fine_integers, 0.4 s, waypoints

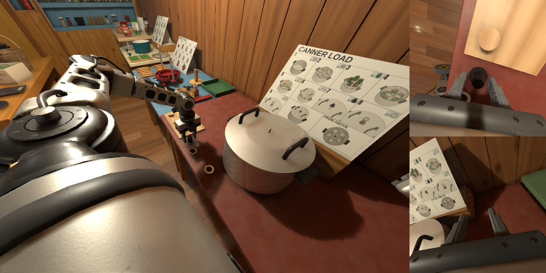R 475 -131 272, 87 -8 -49, -16 -98 -13, 46. L 357 477 27, 0 0 -100, 99 -11 0, 46. Base. Head 49 45. Camera 94 61 519, 47 53 -70, 75 -66 0
47527,-13111,27217,-26627,3247,-15691,4577,35683,47735,2750,-23385,-20960,73,4569,0,0,0,8508,7797

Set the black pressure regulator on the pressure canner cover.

47531,-13114,27211,-26639,3299,-15619,4577,35702,47725,2831,-23382,-20954,-78,1769,-1,-4,2,8505,7797
